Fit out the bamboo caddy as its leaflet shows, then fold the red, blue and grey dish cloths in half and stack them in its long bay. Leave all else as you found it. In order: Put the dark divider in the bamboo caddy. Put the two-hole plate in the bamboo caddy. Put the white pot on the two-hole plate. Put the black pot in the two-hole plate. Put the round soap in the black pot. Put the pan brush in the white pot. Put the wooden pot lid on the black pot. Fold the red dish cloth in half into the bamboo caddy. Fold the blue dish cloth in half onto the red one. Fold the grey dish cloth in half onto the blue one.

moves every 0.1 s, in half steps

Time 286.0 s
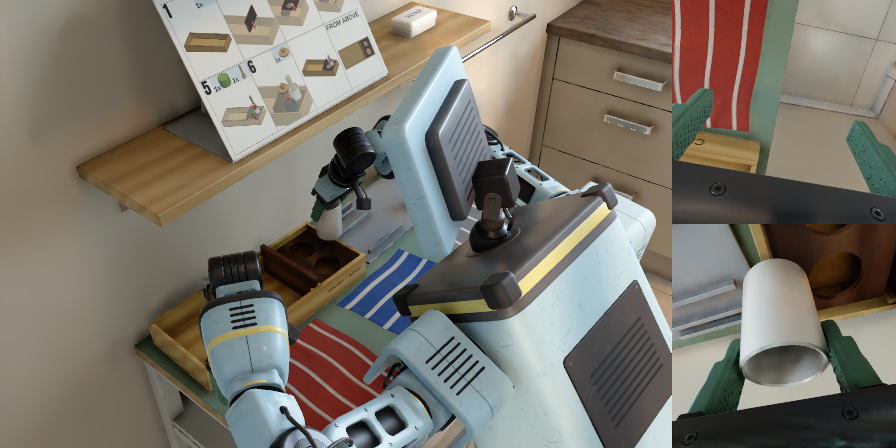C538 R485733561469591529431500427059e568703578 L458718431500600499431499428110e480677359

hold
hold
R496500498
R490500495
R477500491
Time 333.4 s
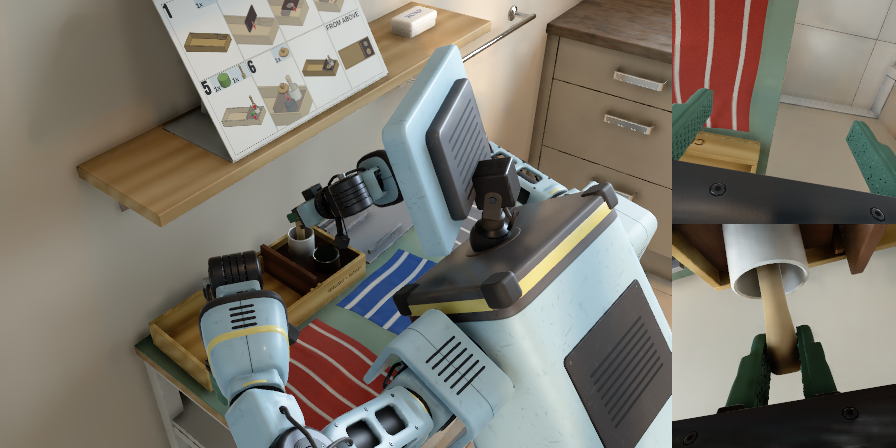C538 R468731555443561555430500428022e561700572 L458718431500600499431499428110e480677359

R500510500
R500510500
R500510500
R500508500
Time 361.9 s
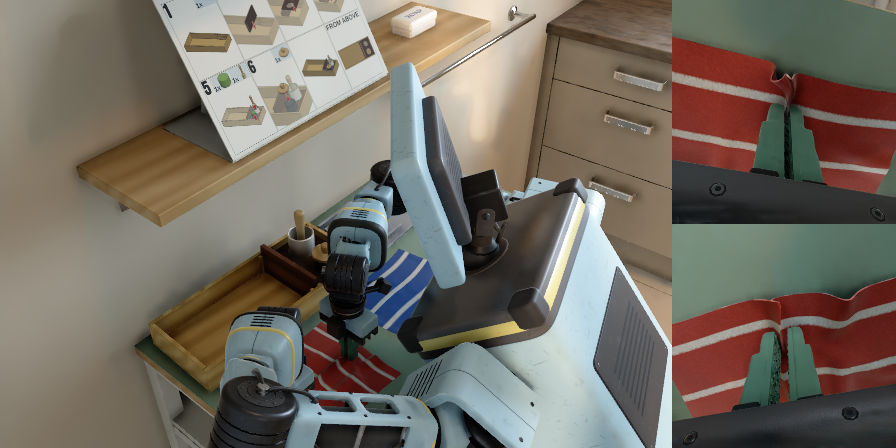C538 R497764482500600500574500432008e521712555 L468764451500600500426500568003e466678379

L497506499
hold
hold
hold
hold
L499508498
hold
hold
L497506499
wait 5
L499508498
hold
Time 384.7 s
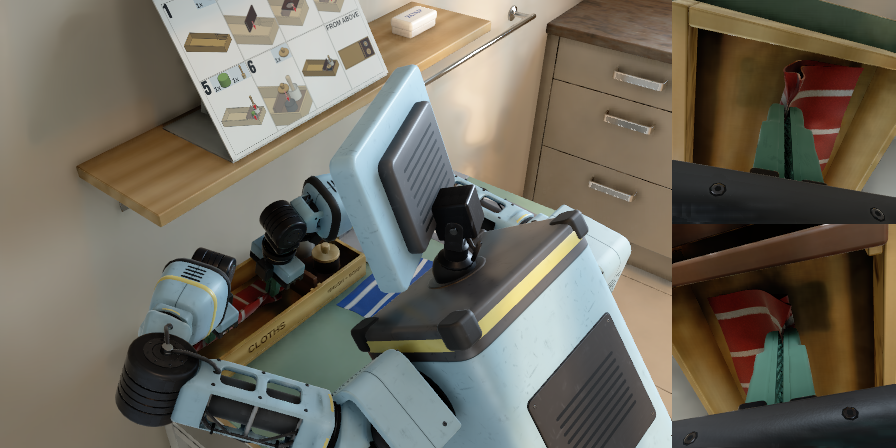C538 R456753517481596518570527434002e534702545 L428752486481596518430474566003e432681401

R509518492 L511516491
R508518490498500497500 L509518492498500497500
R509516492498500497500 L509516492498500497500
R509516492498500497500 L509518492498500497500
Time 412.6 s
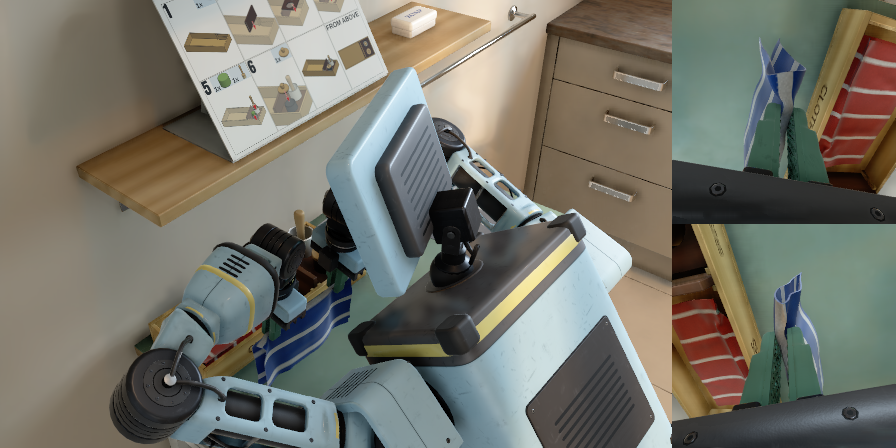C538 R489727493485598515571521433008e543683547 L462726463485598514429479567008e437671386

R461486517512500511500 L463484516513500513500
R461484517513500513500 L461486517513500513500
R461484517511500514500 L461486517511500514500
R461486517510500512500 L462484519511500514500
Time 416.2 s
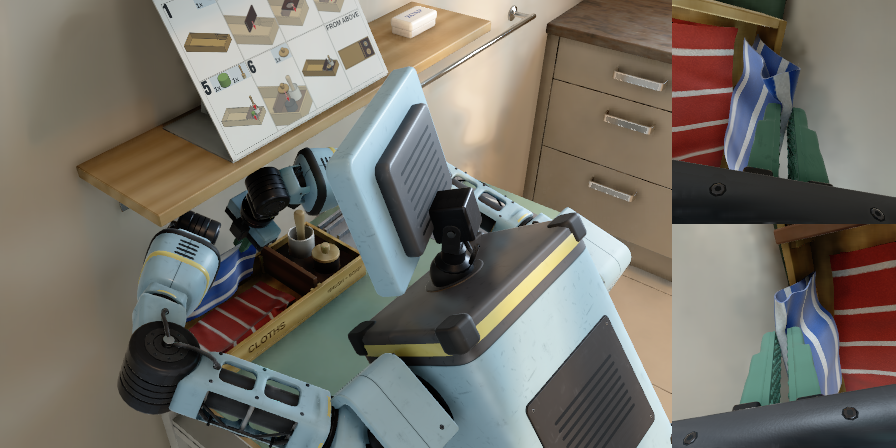C538 R440731530463587534563550441008e532692540 L413730501463586535437450559008e432679405

hold
hold
hold
hold
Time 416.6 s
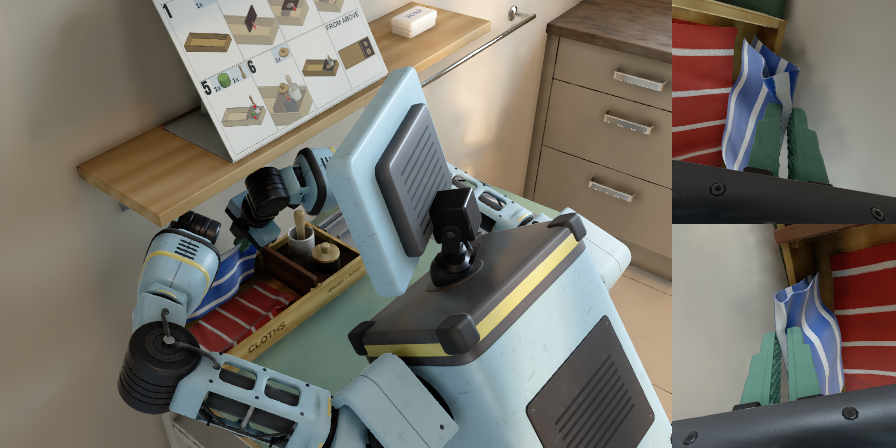C538 R440731530463587534563550441008e532692540 L413730501463586535437450559008e432679405

hold
hold
hold
hold
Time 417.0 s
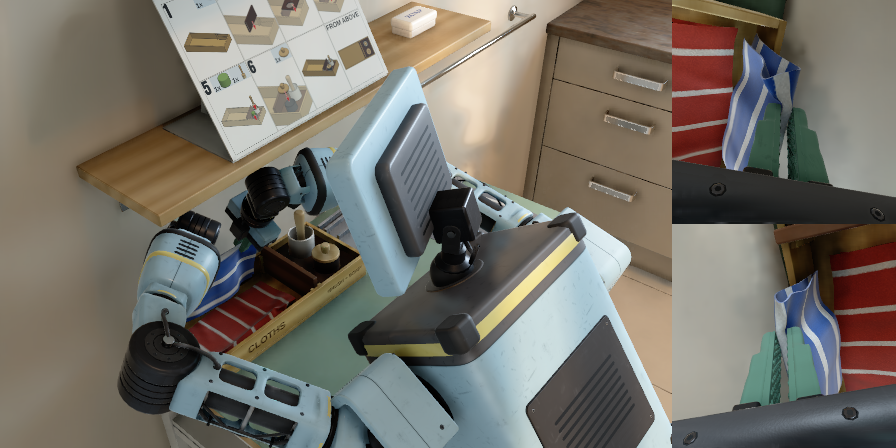C538 R440731530463587534563550441008e532692540 L413730501463586535437450559008e432679405

hold
hold
hold
R502502499 L502502499
R503506498499500498500 L503506498497500499500
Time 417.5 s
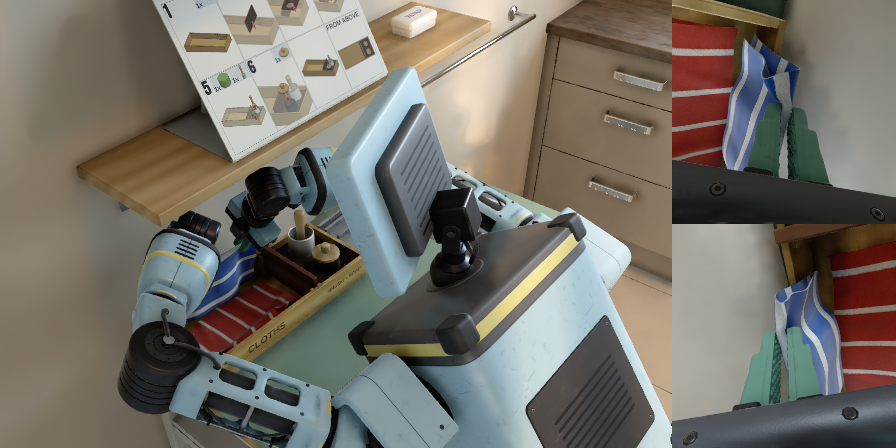C538 R440731530463587534563550441008e532692540 L413730501463586535437450559008e432679404

R505512497498500497500 L504512495496500498500
R506516494 L506516494498500497500
R506518491498500497500 L507518493498500497500e495512496
R509516492496500498500 L509516492498500497500
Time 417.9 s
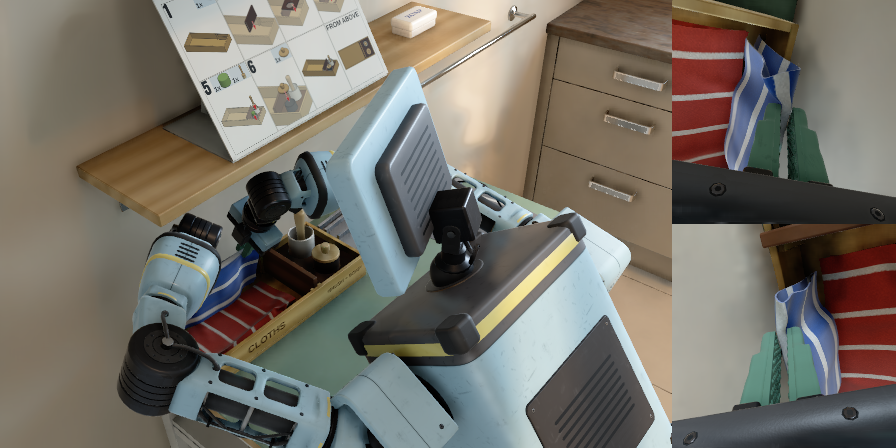C538 R442734529465588533564548440008e532693540 L414733500465588533436452560008e432680404

R511514491495500496500 L511516491495500496500
R512514490497500495500 L512514490495500496500
R513514487497500495500e500498500 L514514489497500495500
R513514487495500496500 L513512487497500495500
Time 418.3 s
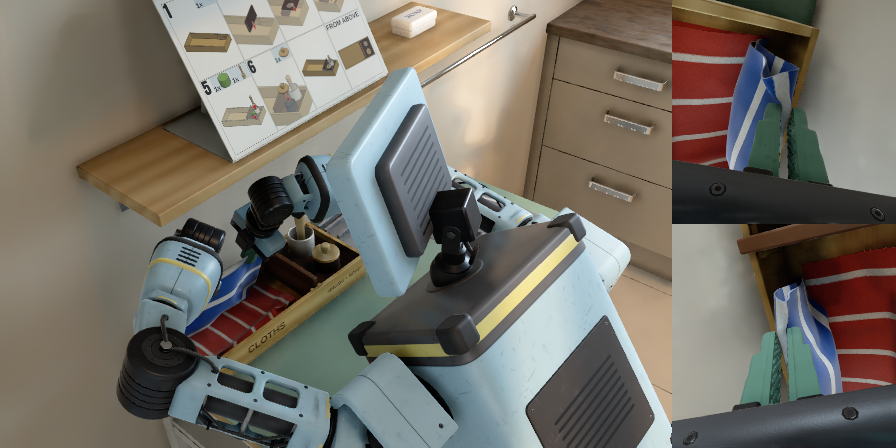C538 R444738527468590530566544439008e532694541 L417736498468590530435456561008e431681404

R513512487496500498500 L513512487
R514514489497500495500 L513514487496500498500
R514512489497500495500 L511512488495500496500
R513512487496500498500 L514512489
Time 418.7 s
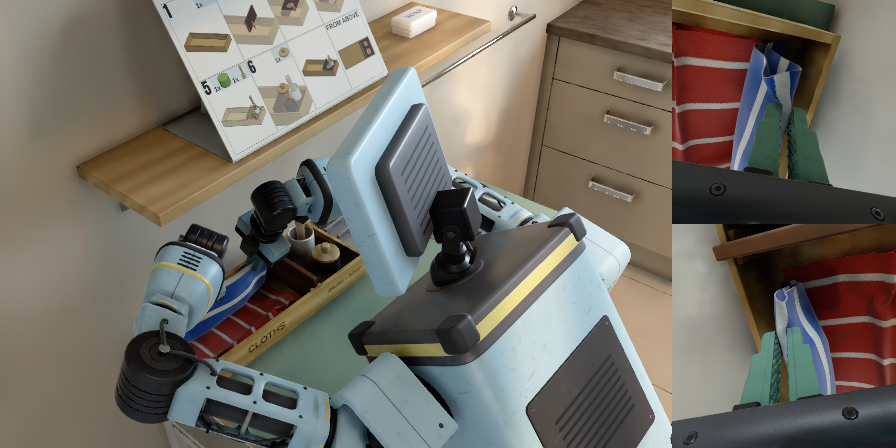C538 R447740524470591528567541438008e533695542 L420739495470591528434459563008e431681402

R511512488496500498500 L514514489498500497500
R511512488498500497500 L514514489497500495500
R513514487497500495500 L511514488
R514514489 L511512488496500498500
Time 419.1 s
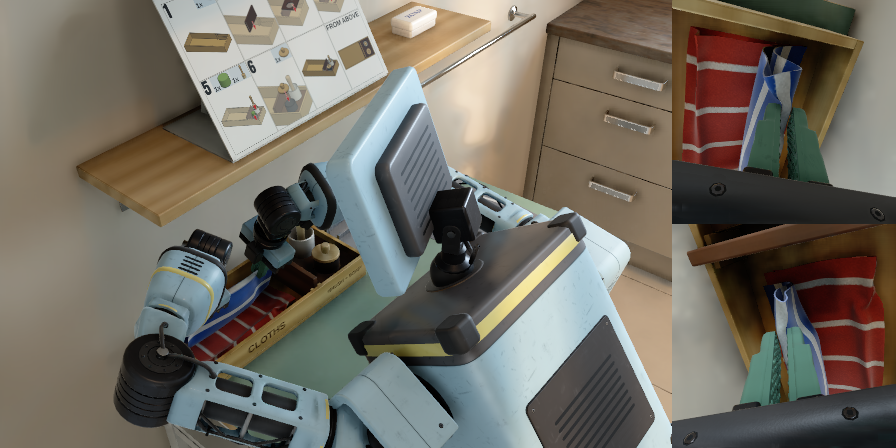C538 R450743521473593526568538437008e533697543 L422742492472593526433462564008e431682401

R512514490496500498500 L512512490495500496500
R511514488495500496500 L514514489497500495500
R511514488497500495500 L511516488498500497500
R511514488497500495500 L511514488498500497500
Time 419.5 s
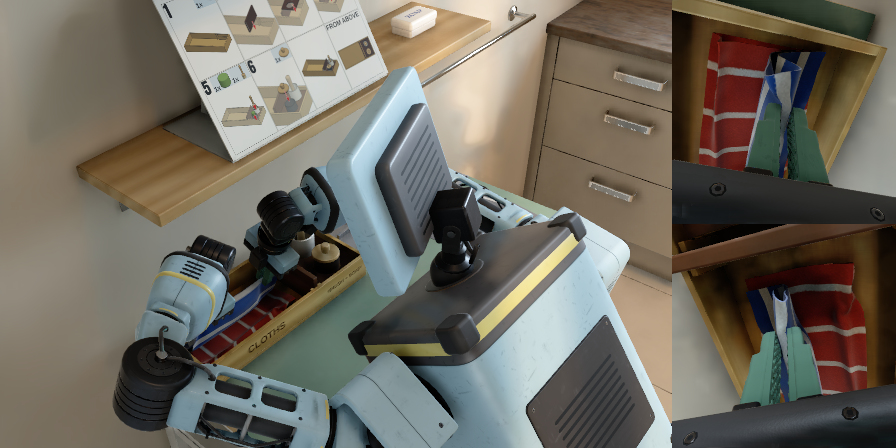C538 R452746519475594523569534436008e533698544 L425745490475594524432465564008e430682400

R511516488497500495500 L512514490495500496500e496510498
R511516491495500496500 L512516490495500496500
R511516491495500496500 L511518491497500495500
R511516491 L511516491497500495500
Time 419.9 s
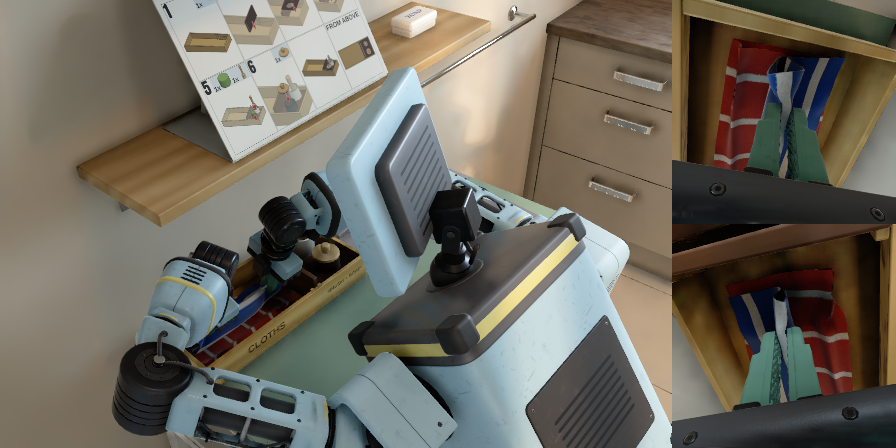C538 R455749517478595520570530435008e534700544 L428748488478595521431469565008e430684400

R512516490498500497500 L511516491495500496500
R511516491497500495500e501504502 L510516489
R511516491e501502502 L511516491498500497500
R510516489496500498500e502506503 L511516491498500497500
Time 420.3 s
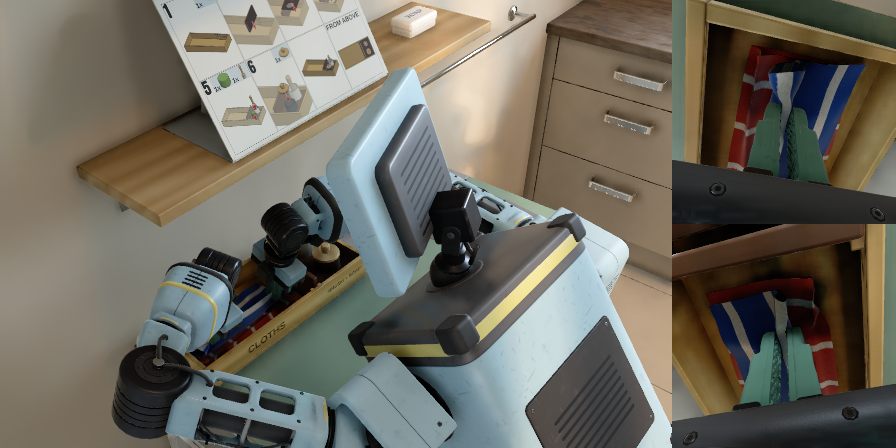C538 R457753515480596519570527434008e534701545 L430752486480596519430473566008e429685399

R508516490e502506503 L511516491498500497500
R509518492499500498500 L511518491
R509516492499500498500 L508518490499500498500
R509514492498500497500 L507516493497500499500
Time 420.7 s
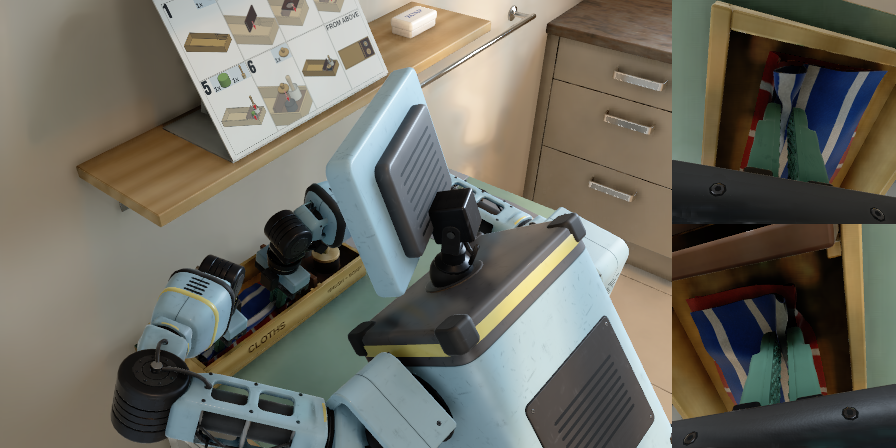C538 R459756513481597517571525434008e534703545 L432755483482597518430475566008e429687399

R506512494 L507512496
R502508496 L505506497499500498500
R502504499
hold
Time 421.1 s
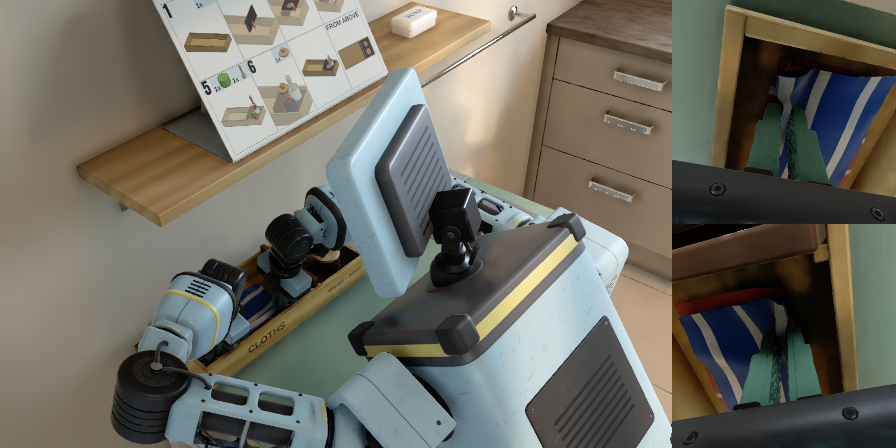C538 R460758512482597516571524434008e534704545 L433757483482597517429476566008e429687399

hold
R500500500
R500500500500500500512 L500502500500500500512
hold
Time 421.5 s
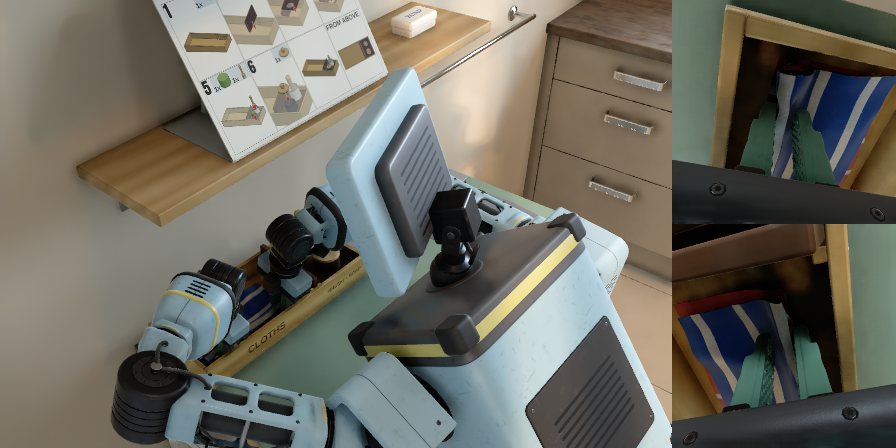C538 R460758512482597516571524434020e534704546 L433757483482597517429476566020e429687399

R502500499 L502500499
hold
hold
hold
R499496498499500498500 L502498499499500498500
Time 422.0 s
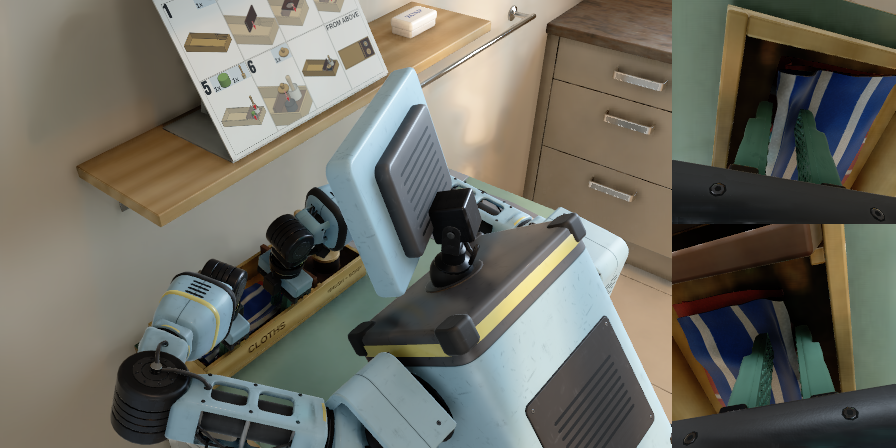C538 R460758512483597516571524434020e534704546 L433757482483597516429476567020e429687399

R501494497498500497500 L502494499498500497500
R504488495495500496500 L502488496495500496500
R506482494494500494500 L504482495494500494500
R505478497493500493500 L505478497493500493500
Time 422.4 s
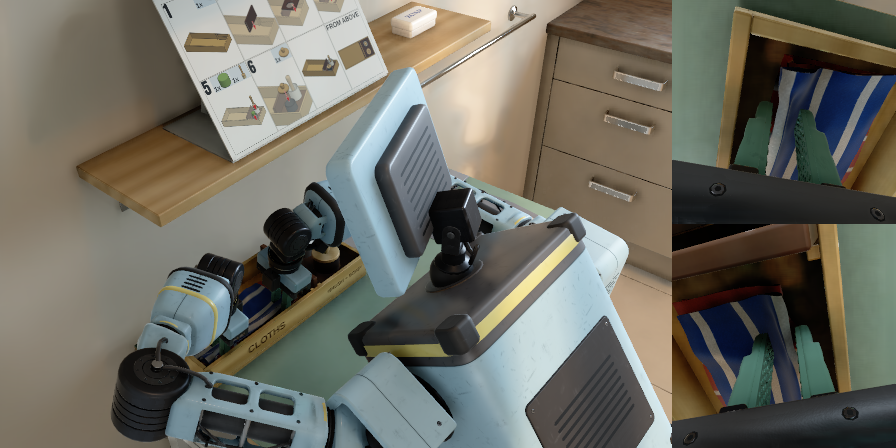C538 R461755511486598513572519433020e534703545 L434754482486598513429481567020e429686399

R505478497494500494500 L505476497494500494500
R502476499495500496500 L503476498497500495500
R502476499497500495500 L500476500497500495500
R499476498497500495500 L499476498
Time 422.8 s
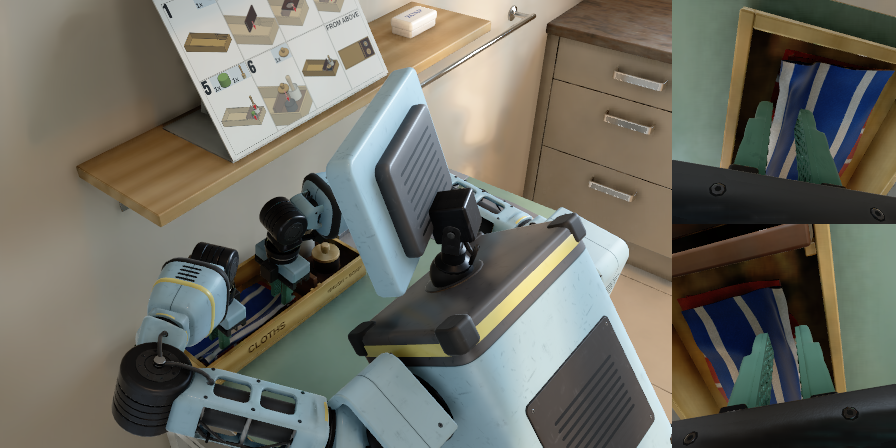C538 R462750510490599510572514432020e533701544 L434749481490599510428486568020e430684399

R500476500496500498500 L500476500496500498500
R500476500496500498500 L500476500495500496500
R500476500498500497500 L503476501497500495500
R500478500498500497500 L500478500498500497500
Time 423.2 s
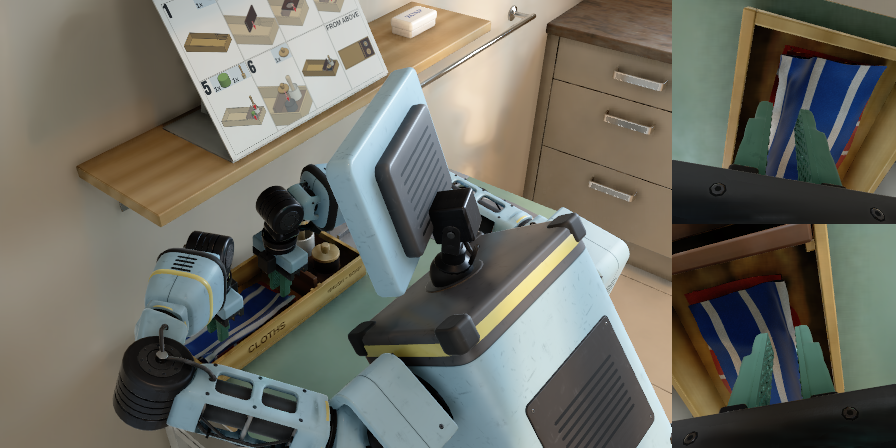C538 R461745510492599507573511432020e533699543 L434743481492599507428489568020e431682400

R502480499498500497500 L499480498498500497500
R502484499 L500484500
R500490500499500498500 L500490500
hold
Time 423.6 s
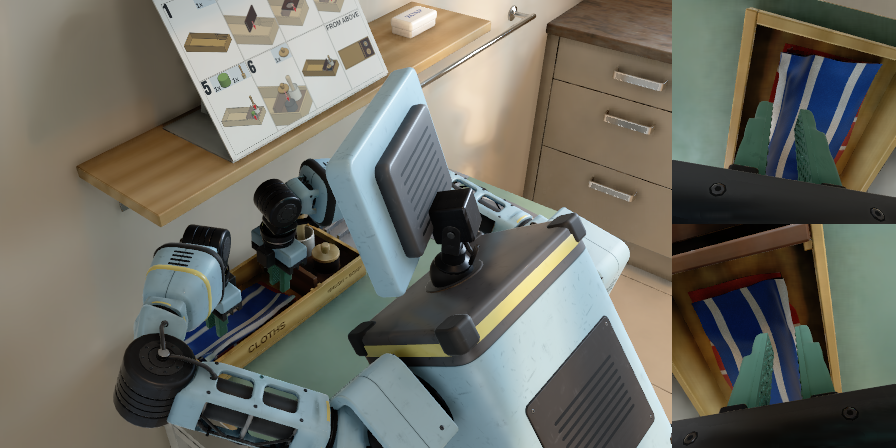C538 R462742510494600506573509432020e533698543 L434741481494600506428491568020e431681400

hold
R500500500
hold
R502500499500500500503 L502500499498500501503
R508498495 L508500495497500499500
R518498491497500499505e511492510 L517498489499500498506
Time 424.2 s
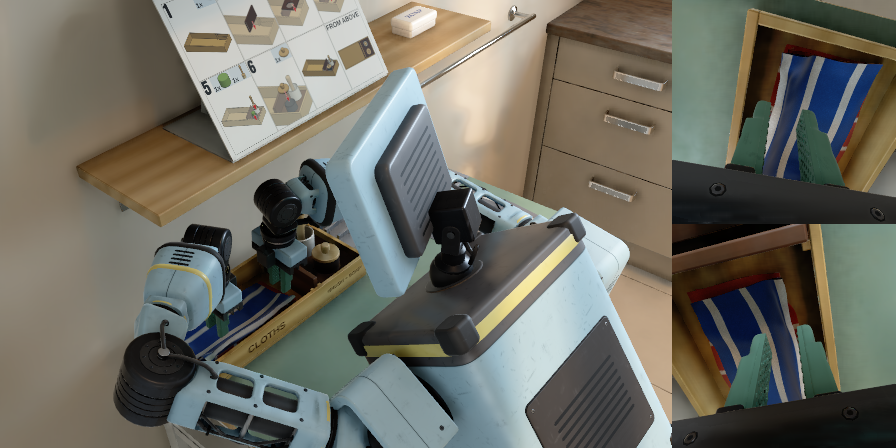C538 R462742510494600506573509432023e533698543 L435741481493600506428491568023e431680400

R534498483496500498500 L531496478498498497500e498502482
R551496475497500495506 L545496469497498495506
R558498473497500495500 L552498467495500496500
R561498476495498496505 L556498472497500495505
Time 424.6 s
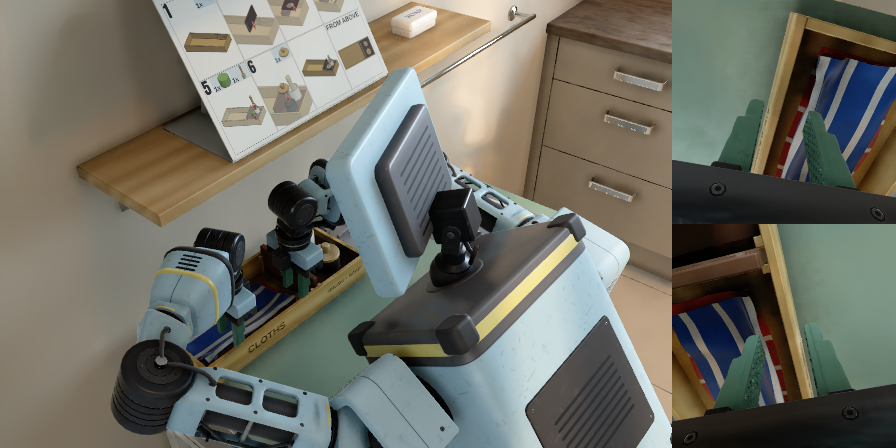C538 R472741505496600504573506432034e537697547 L443740475496600504427494568034e431680397

R564504488495498496500 L560504483497500495500
R564510500497500495505 L563510498497500495505
R563514510497500495500e536504531 L563512510496500498500
R558514513 L558514513496500498500
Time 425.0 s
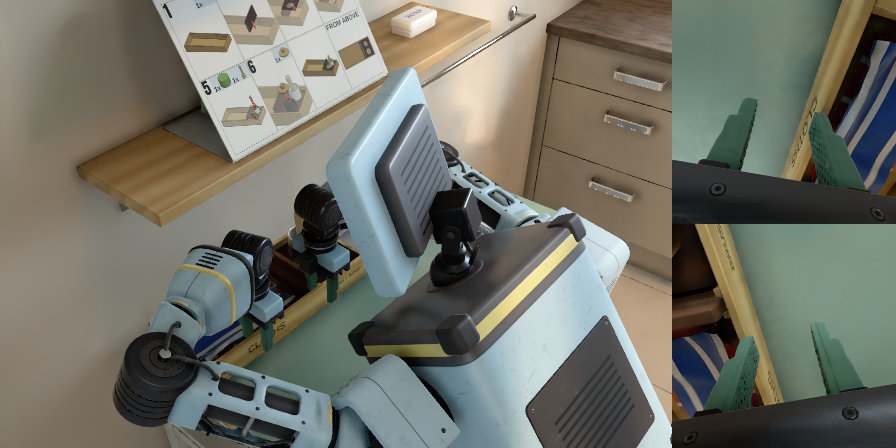C538 R485743504499600501573502432044e544699554 L456741473498600501427498568044e433677399

R542510511498500497500 L544510510498500497500e501500528
R528508506 L528506506
L511504502
R503500501500500500503 L503502501500500500503
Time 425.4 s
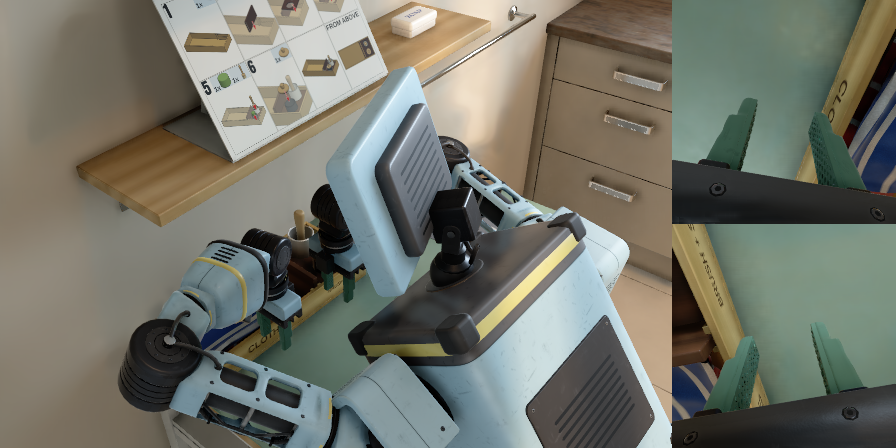C538 R492744506500600500573500432044e549700557 L463743475500600500427500568044e433677404

R500500500
hold
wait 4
B500499500
B499497500
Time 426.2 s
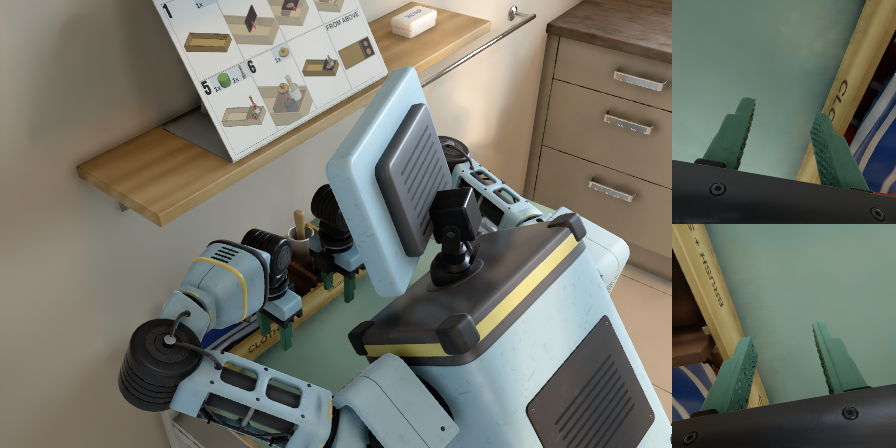C538 R492744506500600500573500432047e549700557 L463743475500600500427500568047e433677404

B499494500
B498491500
B498488500
B497486500
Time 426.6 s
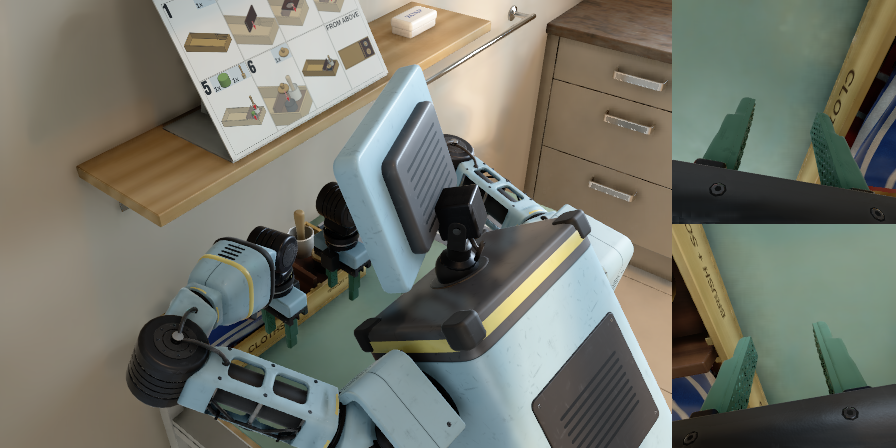C538 R495744508500600500573500432047e552700559 L466743477500600500427500568047e436677406

B497484500
B497482500
B496479500
L501500502 B496477500
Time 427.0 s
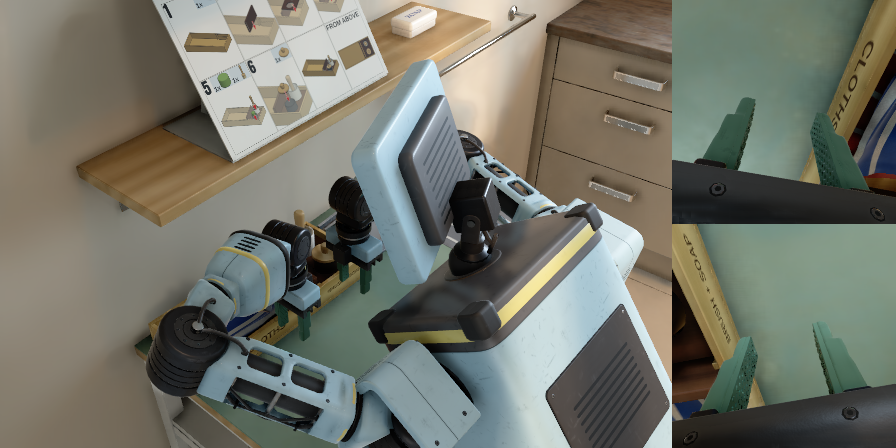C538 R501744513500600500573500432047e558700564 L472743481500600500427500568047e442677411

B495475500
B495473500
B495470500
B494469501
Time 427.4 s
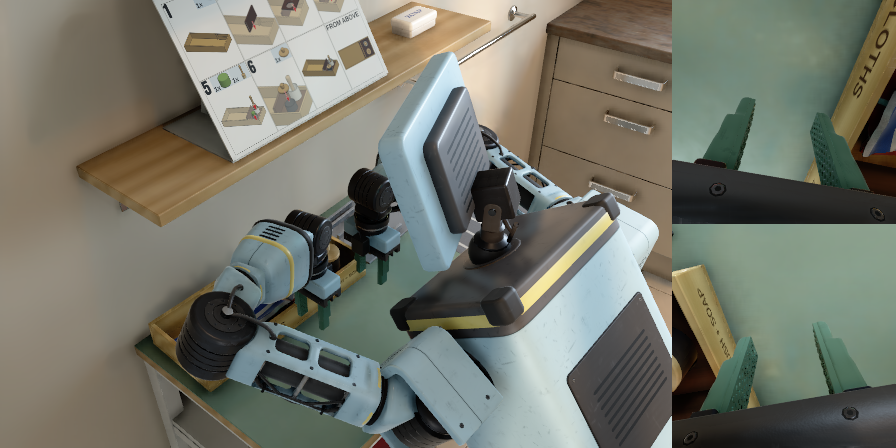C538 R511744519500600500573500432047e567700571 L482743488500600500427500568047e452677418

B494467501
B494466500
B494465500
B493464500
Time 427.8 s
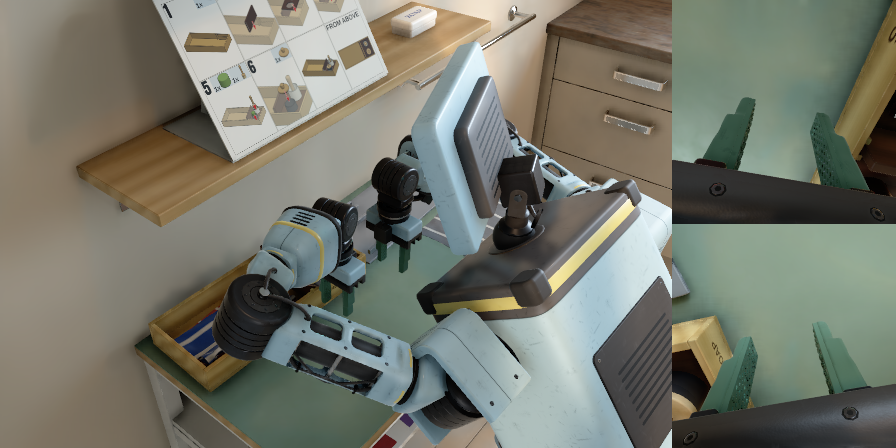C538 R522744528500600500573500432047e579700580 L494743497500600500426500568047e464677426

B493462500
B493461500
B493460500
B492460500
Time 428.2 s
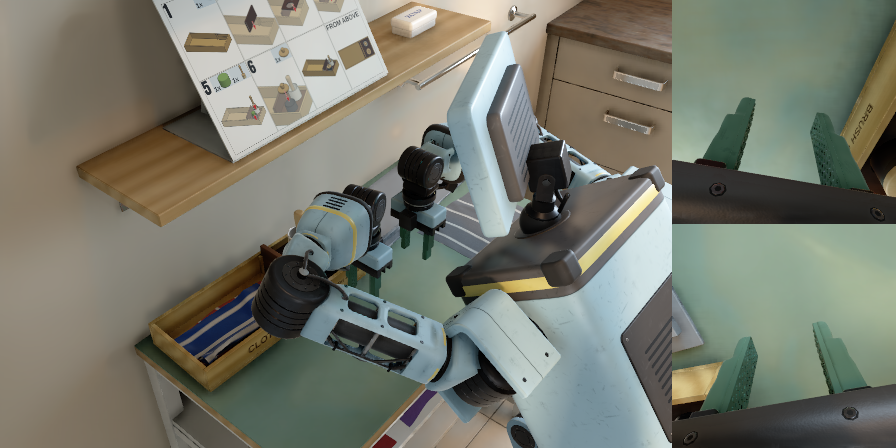C538 R534744537500600500573500432047e593700590 L505743506500600500426500568047e477677436

B492460500
B492460501
B493459501
B493459500
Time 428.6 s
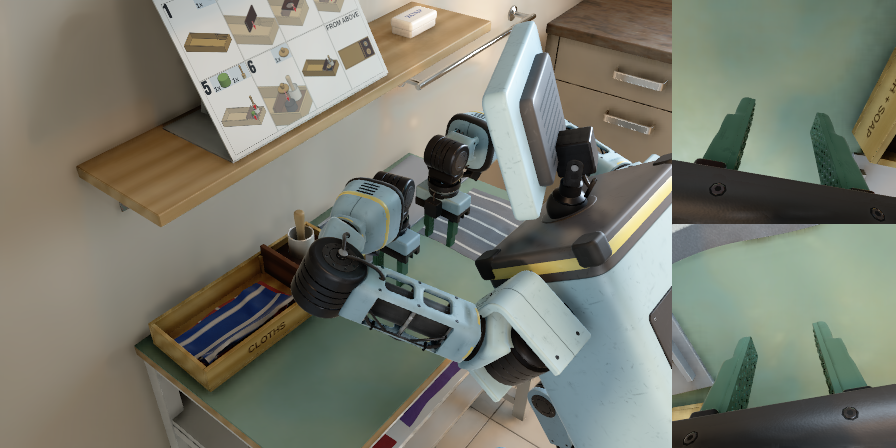C538 R550744548500600500574500432047e607700600 L521743517500600500426500568047e492677446

B493459500
B492460500
B492461500
B493461500
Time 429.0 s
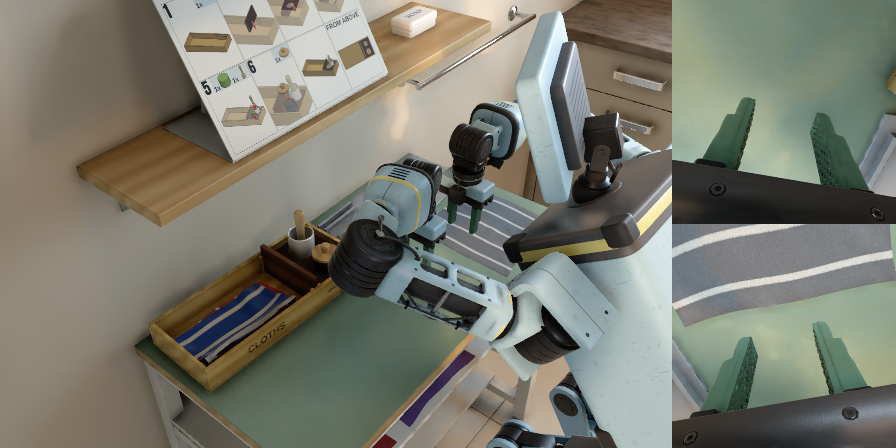C538 R564744559500600500574500432047e621700611 L536743528500600500426500568047e506677457

B493462500
B493463500
B493464500
B494466501
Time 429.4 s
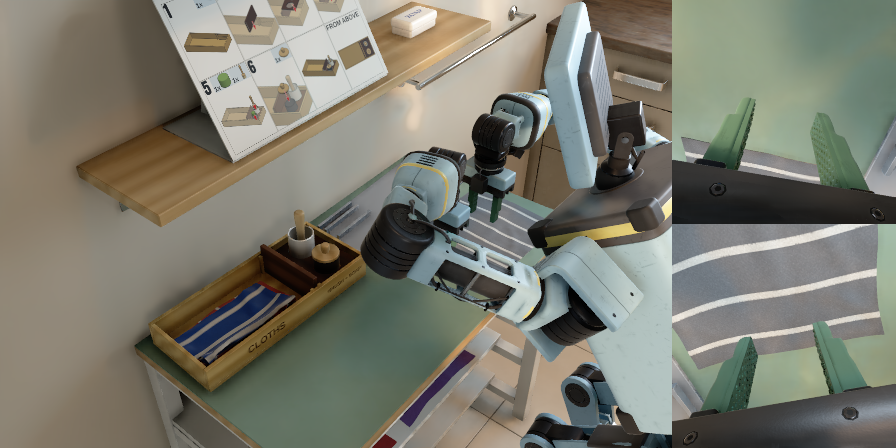C538 R578744569500600500574500432047e634700620 L549743537500600500426500568047e519677467

B494467500
B494469500
B494470500
B495472500
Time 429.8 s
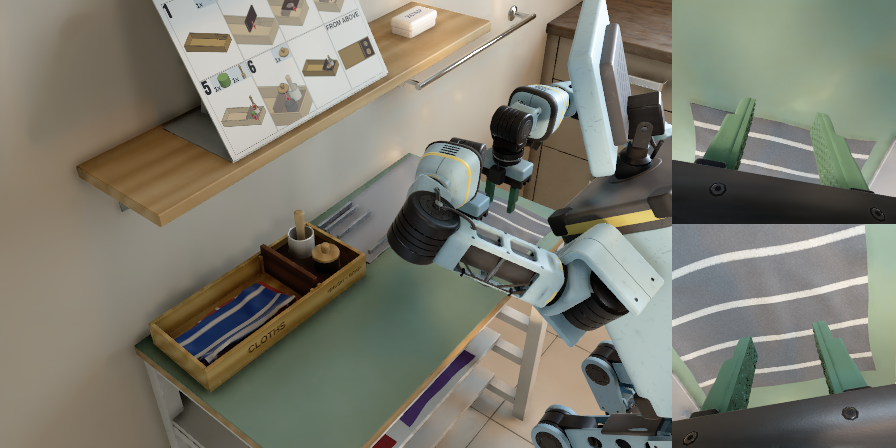C538 R589744577500600500574500432047e645700628 L560743546500600500426500568047e530677475

B496474500
B496477500
B496479500
B496481500
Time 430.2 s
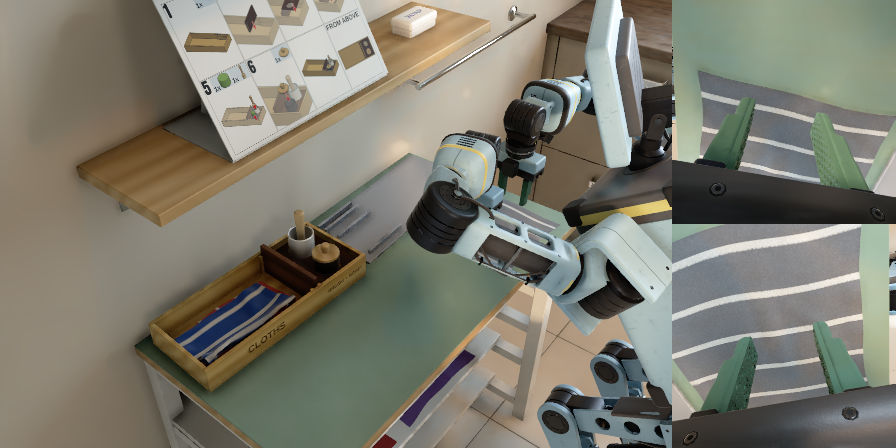C538 R597744583500600500574500432047e653700635 L568743552500600500426500568047e538677481

B497483500
B497485500
B498488500
B498491501
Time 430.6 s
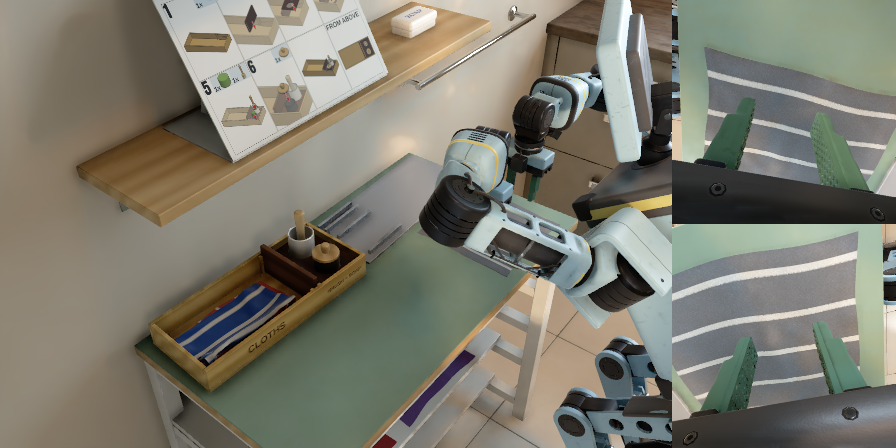C538 R602744587500600500574500432047e659700639 L574743556499600500426500568047e544677485

B499493500
hold
B500498500
hold
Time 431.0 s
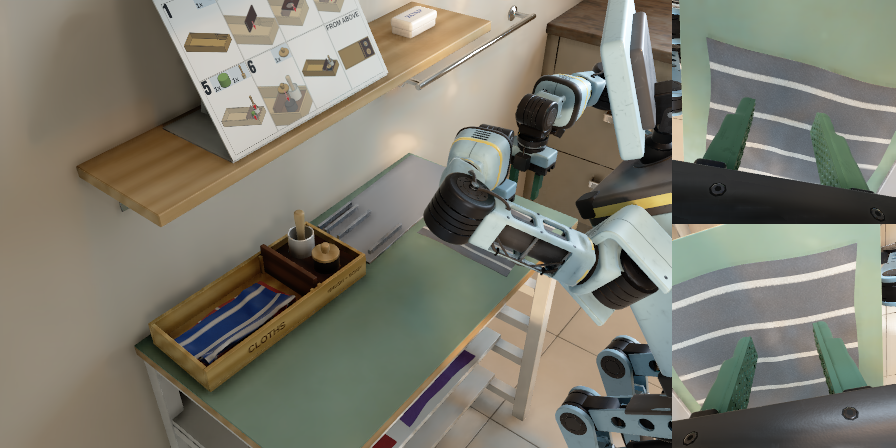C538 R604744588500600500574500432047e660700640 L575743557500600500426500568047e545677486

hold
hold
R498504504 L498504504
R495508508 L495508508
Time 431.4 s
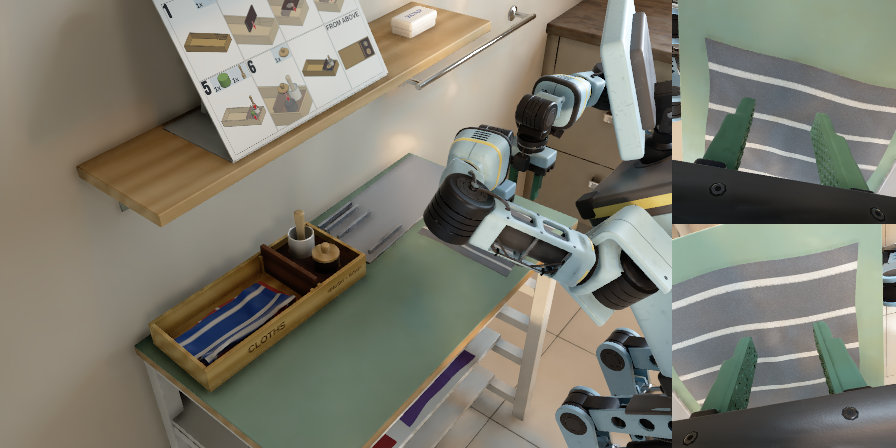C538 R603745589500600500574500432047e660700640 L575744557500600500426500568047e545677486

R492516514 L494516513
R490522521 L490524518
R490526525 L486528523
R488528526 L485528526
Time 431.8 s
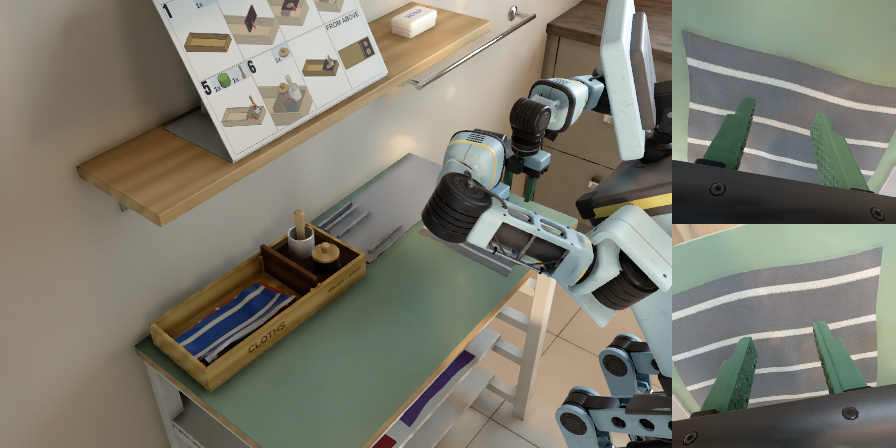C538 R601750593500600500574500432047e661703641 L572749562500600500426500567047e545679490

R487528527 L487530525
R487530525 L488532522500498500500
R490532518500498500500 L489534516
R494534513 L493534511e494526516
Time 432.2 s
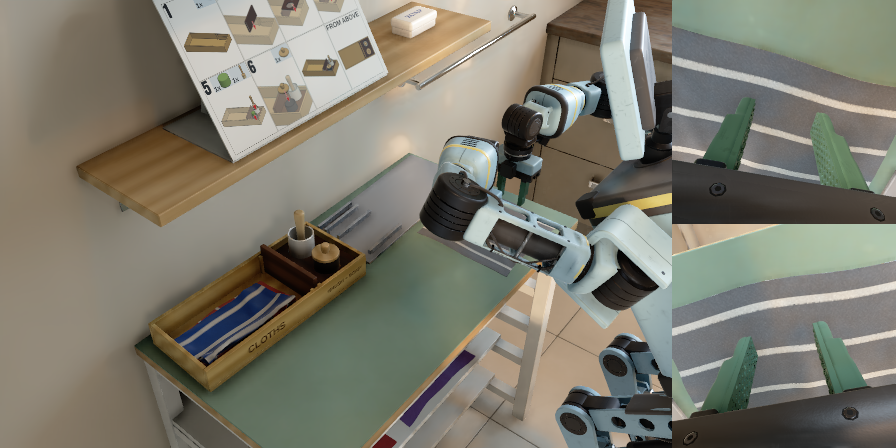C538 R599756598500600500574500433047e662707642 L570755566500600500426500567047e544682495

R497536507 L499536506e489534509
R499534503 L501534502
R500526500 L500526500
R503516501 L500516500
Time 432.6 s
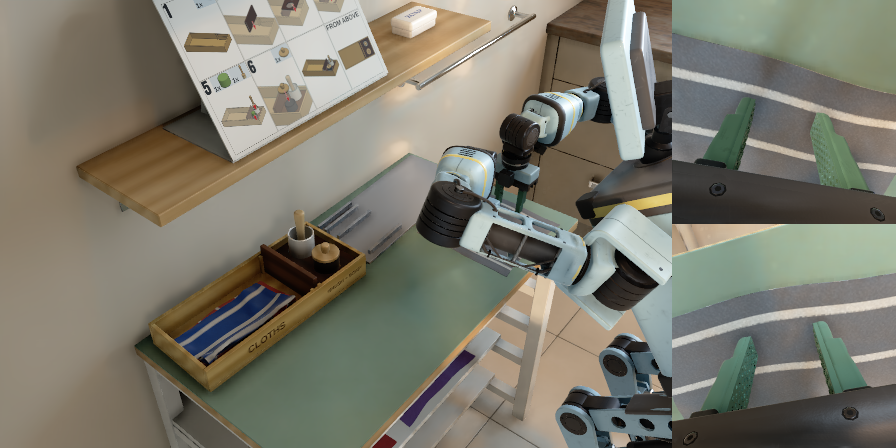C538 R599763598500600500574500433047e662711642 L570762566500600500426500567047e543687496

hold
R500502500 L500502500
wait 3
R500502500 L500502500
R500504500 L500504500
